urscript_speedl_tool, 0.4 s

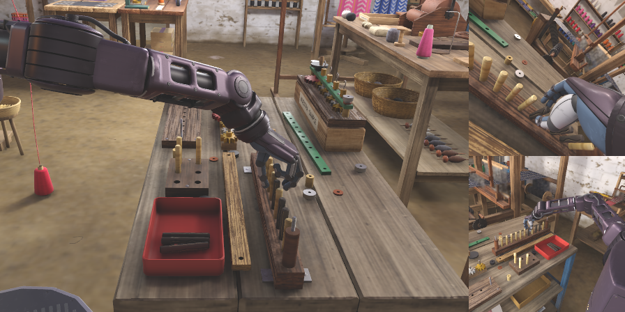R 97 393 711, 0 100 0, 100 0 6, 24, tips 12 21 104, 20 58 106, 5 58 105, -8 34 55, -18 33 49. Base. Camera 482, 2 43 90, 100 -5 0

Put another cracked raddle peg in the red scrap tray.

speedl(in_tool([-0.003, 0.000, -0.001, 0.00, 0.00, 0.00]), a=5)
rq_move(206)
set_thumb([0.000, 0.012, 0.000])
set_index([0.000, -0.017, 0.000])
set_middle([0.000, -0.012, 0.000])
set_ring([0.000, 0.000, 0.000])
set_little([0.000, -0.001, 0.003])
set_base([0.000, 0.000, 0.000])
